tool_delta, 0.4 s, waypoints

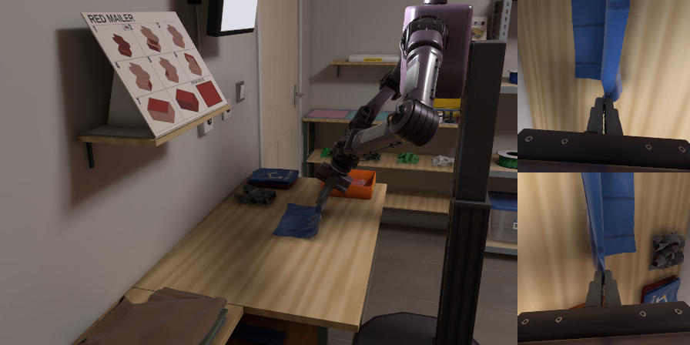R 270 590 1708, -42 90 13, -86 -44 24, 2. L 190 590 1458, -42 90 14, 84 44 -31, 2. Base. Camera 1512, -1 32 95, 100 2 0

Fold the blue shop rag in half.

R503435510510500500499 L502565510490500500499 B500500500
